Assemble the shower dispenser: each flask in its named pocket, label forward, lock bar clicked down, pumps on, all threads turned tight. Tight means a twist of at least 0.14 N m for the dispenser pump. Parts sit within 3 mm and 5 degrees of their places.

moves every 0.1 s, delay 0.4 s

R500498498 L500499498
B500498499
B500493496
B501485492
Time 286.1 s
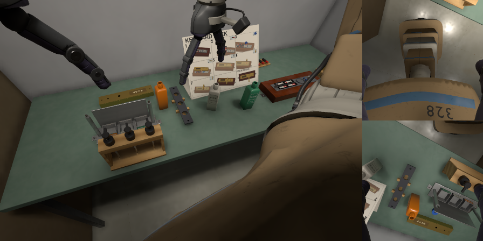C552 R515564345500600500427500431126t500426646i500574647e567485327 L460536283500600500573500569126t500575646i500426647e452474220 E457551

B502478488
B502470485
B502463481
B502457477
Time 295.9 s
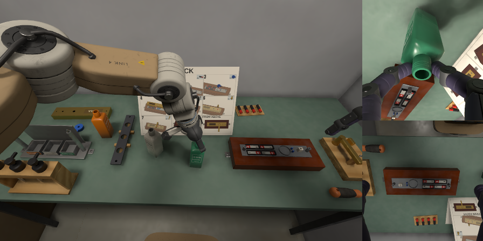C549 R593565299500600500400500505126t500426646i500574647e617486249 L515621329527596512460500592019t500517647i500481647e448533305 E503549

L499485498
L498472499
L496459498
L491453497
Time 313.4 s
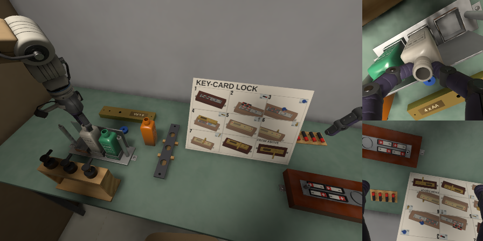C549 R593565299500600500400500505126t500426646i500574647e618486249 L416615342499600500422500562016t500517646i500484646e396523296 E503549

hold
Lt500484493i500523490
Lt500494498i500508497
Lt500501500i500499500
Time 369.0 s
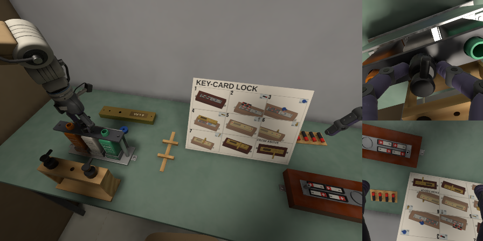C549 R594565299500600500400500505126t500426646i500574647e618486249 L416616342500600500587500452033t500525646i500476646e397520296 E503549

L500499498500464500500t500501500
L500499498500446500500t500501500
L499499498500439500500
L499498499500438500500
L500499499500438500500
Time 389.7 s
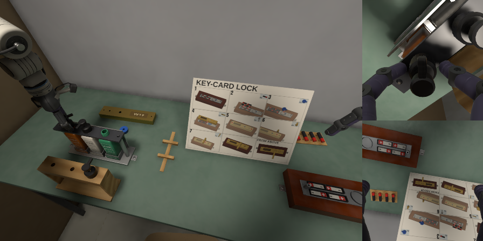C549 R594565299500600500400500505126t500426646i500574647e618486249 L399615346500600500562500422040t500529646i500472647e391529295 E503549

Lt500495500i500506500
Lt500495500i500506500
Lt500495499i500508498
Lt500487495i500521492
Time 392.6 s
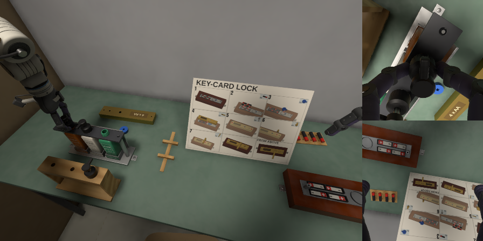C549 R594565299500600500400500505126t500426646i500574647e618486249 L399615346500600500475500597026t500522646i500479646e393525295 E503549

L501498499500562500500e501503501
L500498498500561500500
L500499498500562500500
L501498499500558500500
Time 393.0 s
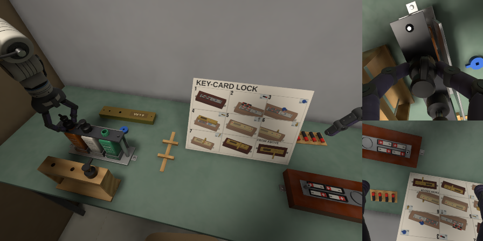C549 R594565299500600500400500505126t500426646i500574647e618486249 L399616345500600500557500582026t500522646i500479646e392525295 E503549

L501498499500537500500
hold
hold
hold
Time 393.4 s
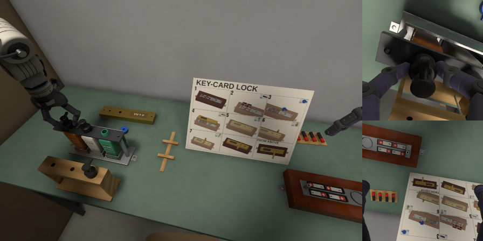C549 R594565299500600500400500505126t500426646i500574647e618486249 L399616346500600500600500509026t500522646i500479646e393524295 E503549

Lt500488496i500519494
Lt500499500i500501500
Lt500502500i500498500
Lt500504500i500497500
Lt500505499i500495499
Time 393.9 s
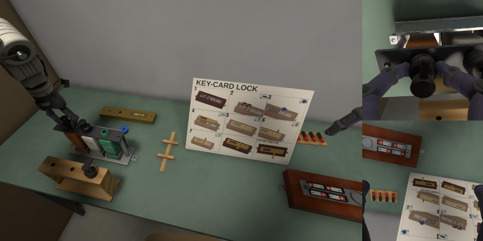C549 R594565299500600500400500505126t500426646i500574647e618486249 L399616346500600500597500476026t500522646i500479646e394523295 E503549

Lt500505500i500495499
Lt500502500
hold
L500499498500488500500
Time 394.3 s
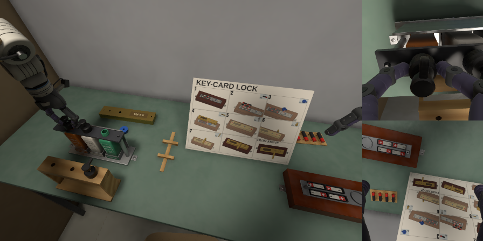C549 R594565299500600500400500505126t500426646i500574647e618486249 L399616346500600500597500477033t500525646i500476647e393523295 E503549

L500499498500466500500
L500499498500448500500
L500499498500442500500
L500498498500441500500
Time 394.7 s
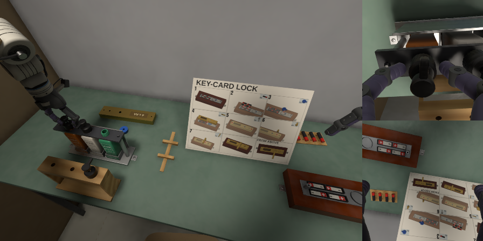C549 R594565299500600500400500505126t500426646i500574647e618486249 L399616346500600500598500478040t500528646i500472646e393523295 E503549

L500498498500440500500
L500499499500441500500
L500499498500442500500e502504502
L501499498500442500500
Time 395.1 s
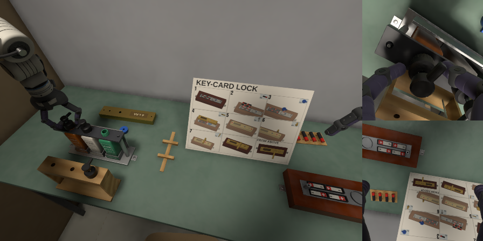C549 R594565299500600500400500505126t500426646i500574647e618486249 L399616346500600500588500547040t500528646i500471646e392526295 E503549

L501498498500440500500e502499501
L500499498500440500500
L500498499500440500500e503500502
L500499498500441500500e505498503
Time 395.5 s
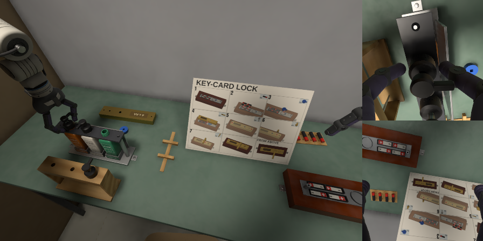C549 R594565299500600500400500505126t500426646i500574647e618486249 L399616346500600500524500597040t500528646i500471646e391529295 E503549

L501498499500441500500
L500498498500440500500e503502502
L500499498500441500500e503501502
L500498498500453500500
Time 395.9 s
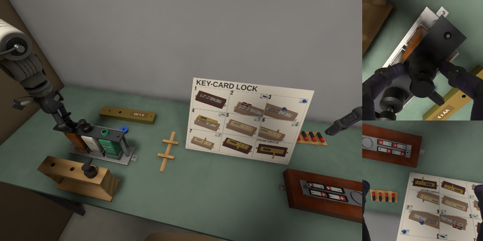C549 R594565299500600500400500505126t500426646i500574647e618486249 L399616346500600500443500582040t500528646i500471646e391529295 E503549

L501499498500475500500
L500499498
hold
hold
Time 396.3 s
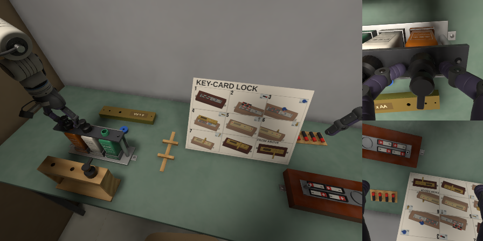C549 R594565299500600500400500505126t500426646i500574647e618486249 L399616346500600500401500514040t500528646i500471646e391529295 E503549

Lt500496500i500504500
hold
Lt500496500
Lt500496500i500504500
Lt500496501i500504501
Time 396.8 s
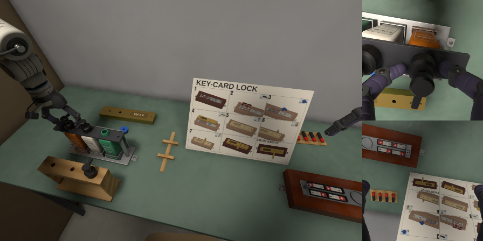C549 R594565299500600500400500505126t500426646i500574647e618486249 L399616346500600500400500501040t500528646i500471646e391530295 E503549

Lt500501500
Lt500493498i500511497
Lt500483493i500524490
Lt500476489i500532484
Lt500477490
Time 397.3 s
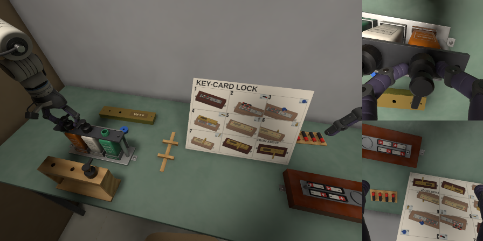C549 R594565299500600500400500505126t500426646i500574647e618486249 L399616346500600500400500501030t500523646i500476647e391530295 E503549

L501498498500513500500t500476490i500532484
L501498498500536500500e505493502
L501498498500554500500
L501498498500562500500
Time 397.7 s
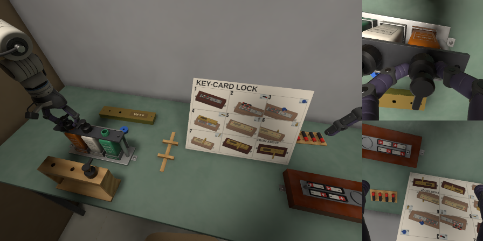C549 R594565299500600500400500505126t500426646i500574647e618486249 L399616346500600500400500501026t500521645i500479646e391530295 E503549

L501498499500561500500
L500498499500562500500e504498502
L500498498500563500500
L500498498500563500500e501502501
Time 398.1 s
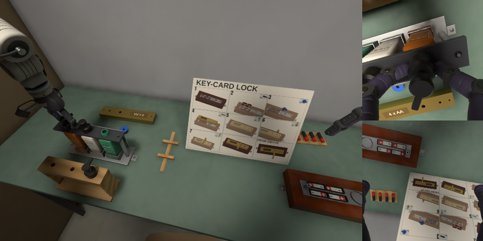C549 R594565299500600500400500505126t500426646i500574647e618486249 L399616345500600500415500552026t500521645i500478646e392527295 E503549

L500498498501561500500
L500498498500561500500e503501502
L500498498500563500500e503502502
L501498498500562500500e502504502
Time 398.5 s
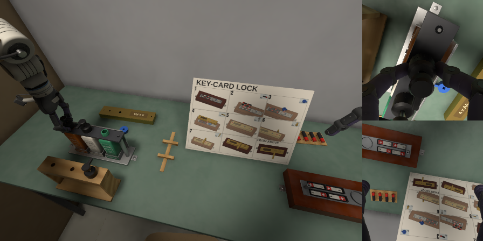C549 R594565299500600500400500505126t500426646i500574647e618486249 L399616345500600500487500599026t500521645i500478646e393525295 E503549

L500498498500563500500
L500498499500562500500e503501502
L500498499501558500500
L500498498501551500500
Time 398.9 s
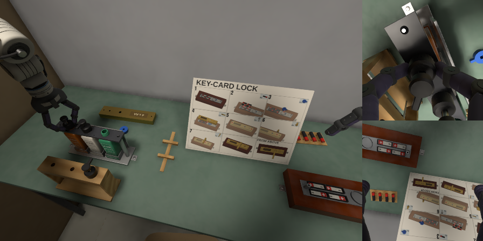C549 R594565299500600500400500505126t500426646i500574647e618486249 L399616346500600500567500574026t500521645i500478646e392525295 E503549

L500498498500536500500
L500498499500518500500
hold
L500498497
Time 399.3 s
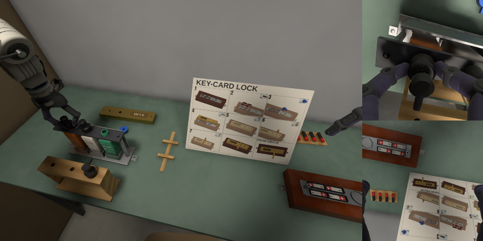C549 R594565299500600500400500505126t500426646i500574647e618486249 L399616346500600500600500499026t500521645i500479646e392525295 E503549

hold
Lt500488496i500518494
Lt500501500i500501500
Lt500502500i500498500
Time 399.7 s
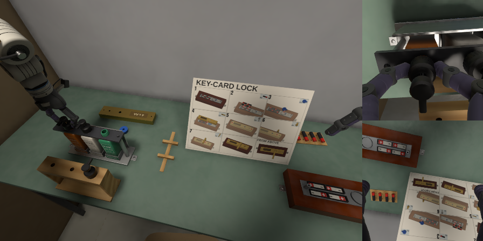C549 R594565299500600500400500505126t500426646i500574647e618486248 L399616346500600500597500476025t500521645i500479646e393524294 E503549

Lt500504500i500496500
Lt500507500i500493500
Lt500508500i500493500
Lt500505500i500495500
Li500498500
L501492499
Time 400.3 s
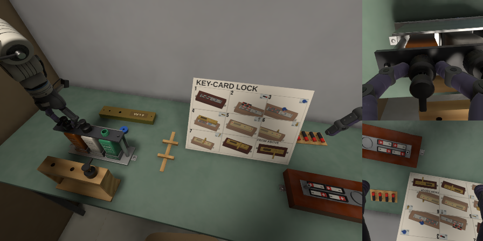C549 R594565299500600500400500505126t500426646i500574647e618486249 L399616346500600500597500476032t500524646i500476646e392524294 E503549

L501481498
L503471495500498500500
L508465488499495500500
L516467477498489500500
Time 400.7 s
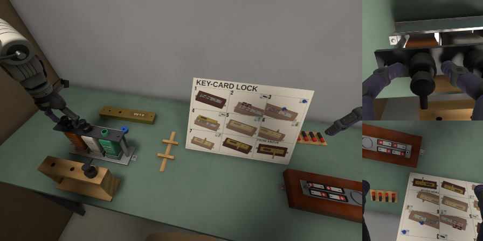C549 R594565299500600500400500505126t500426646i500574647e618486249 L399616346500600500597500476045t500531646i500469646e393524295 E503549

L526475466497482501500
L532484458497477501500e489489487
L534491455497475500500e491490488
L535497453496474499500e493494491
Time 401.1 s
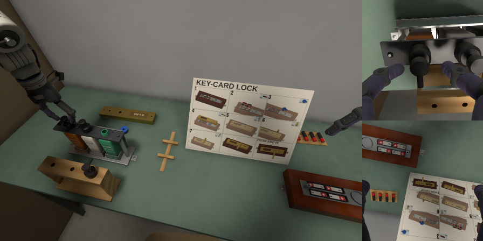C549 R594565299500600500400500505126t500426646i500574647e618486249 L400606344500600500598500479045t500531646i500469646e392518292 E503549

L535505453495473498500e493502495
L533511456496475498500
L530514459496477498500
L525513466497481498500
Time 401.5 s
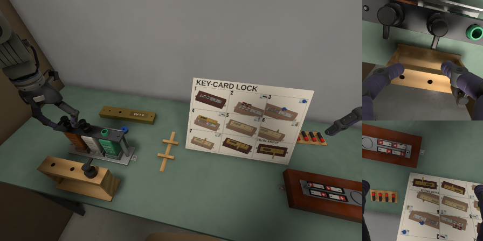C549 R594565299500600500400500505126t500426646i500574647e618486249 L412599329500600497600501508045t500531646i500469646e386513286 E503549

L519510474498486498500
L512506483498491499500
hold
hold
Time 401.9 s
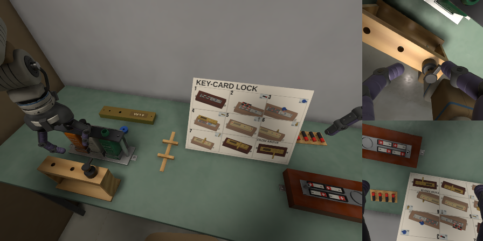C549 R594565299500600500400500505126t500426646i500574647e618486249 L425602312503600493591500542045t500531646i500469646e384515285 E503549

L500499499
hold
L500506498
L501518498
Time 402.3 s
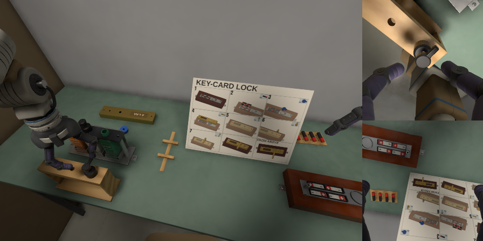C549 R594565299500600500400500505126t500426646i500574647e618486249 L431605305505600492584500554045t500531646i500469646e384517286 E503549

L501525497500499500500
L501525497
L501523497
L501520497
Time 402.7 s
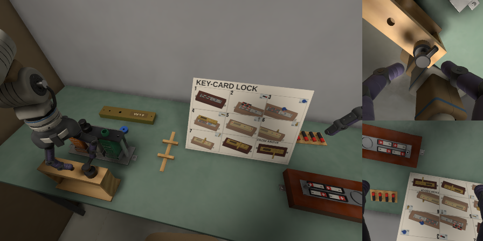C549 R594565299500600500400500505126t500426646i500574647e618486249 L431607304505599491584500554045t500531646i500469646e383517286 E503549

L501514497
L500506498
hold
hold
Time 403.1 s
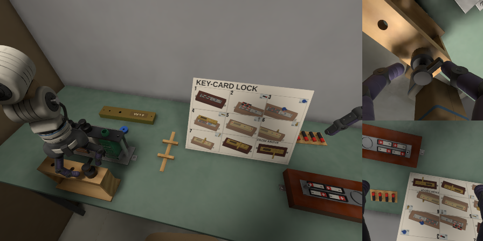C549 R594565299500600500400500505126t500426646i500574647e618486249 L431617304505599491584501555045t500531646i500469646e384524289 E503549

Lt500496500i500505500
hold
Lt500496500i500505500
Lt500496500i500505500
Lt500496500i500505500
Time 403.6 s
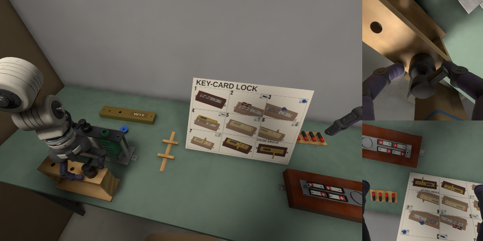C549 R594565299500600500400500505126t500426646i500574647e618486249 L431621303505599491584500555045t500531646i500469646e385526290 E503549

Lt500496500i500505500
Lt500499500i500500501
Lt500493498i500511496
Lt500485495i500523491
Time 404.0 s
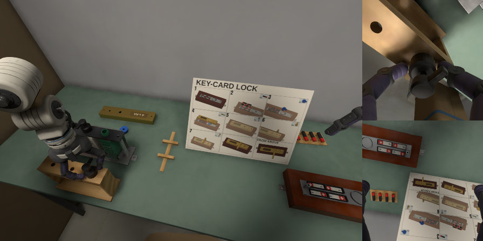C549 R594565299500600500400500505126t500426646i500574647e618486249 L431621303505599491584500555034t500526646i500475646e385526290 E503549

Lt500479492i500532485
L500497499i500530487e502495501
L500485499t500478491
L500471499
L500458499
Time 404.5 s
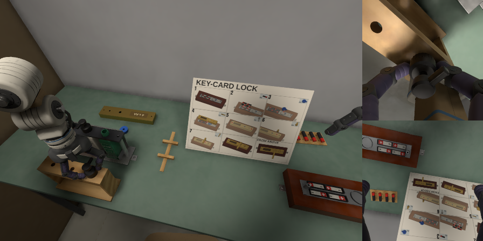C549 R594565299500600500400500505126t500426646i500574647e618486249 L431621303505599491584500555028t500523646i500479646e385526290 E503549

L500451498
L500446499e502466486
L500448500499498500500e505464485
L500456503499486500500e503472486
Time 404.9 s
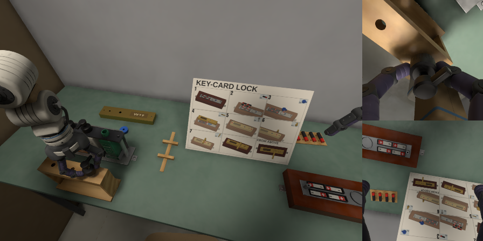C549 R594565299500600500400500505126t500426646i500574647e618486249 L432616303505599492583500555026t500523645i500480646e384522288 E503549

L500466506500473500500e502480488
L500478509500464500500e502486492
L500485512500459500500e502492496
L500491514499456500500e502498500
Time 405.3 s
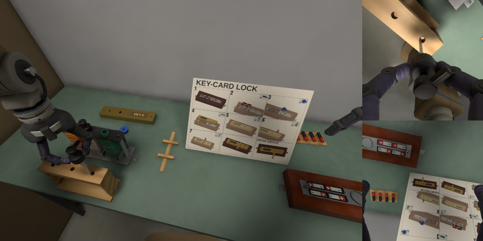C549 R594565299500600500400500505126t500426646i500574647e618486249 L432595304506600492583500556026t500522645i500480646e384510282 E503549

L501494515500456500500e503501503
L501496515500456500500e503501504
L501496515500457500500
L501497516500457500500
